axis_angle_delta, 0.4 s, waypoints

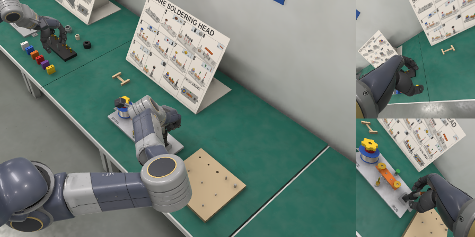R 543 -106 97, -1 -2 -100, 95 32 -1, 32, tips 15 24 125, 24 70 125, 7 70 125, -10 40 66, -21 39 60. L 481 398 193, 0 -1 -100, -97 -26 1, 48, tips 15 -15 124, 24 -78 125, 6 -78 125, -10 -40 66, -21 -39 60. Base. Camera 10 -756 1097, 45 49 -74, 73 -68 0

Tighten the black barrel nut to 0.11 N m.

right position: 0.2 0.0 0.1; rotation: 0.02 -0.01 1.00 30.3; gripper: 3.2; thumb: 0.0 0.0 0.0; index: 0.0 0.0 0.0; middle: 0.0 0.0 0.0; ring: 0.0 0.0 0.0; little: 0.0 0.0 0.0
left position: 0.0 0.0 0.0; gripper: 4.9; thumb: 0.0 0.0 0.0; index: 0.0 0.0 0.0; middle: -0.1 0.0 0.0; ring: 0.0 0.0 0.0; little: 0.0 0.0 0.0
base: 0.0 0.0 0.0
